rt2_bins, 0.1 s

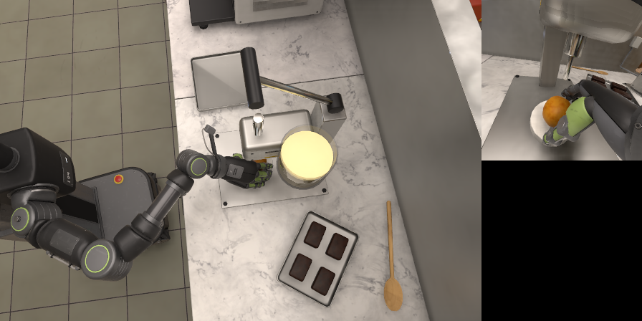R 668 -152 55, 39 31 -87, 74 -66 10, 82, tips 16 0 113, 25 96 111, 6 100 114, -11 99 111, -29 96 92. Camera 580 -418 1012, 5 29 -96, 96 -28 -3

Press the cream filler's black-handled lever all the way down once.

0 119 121 133 126 127 130 0 128 128 128 128 128 128 128 128 128 128 128 128 128 128 128
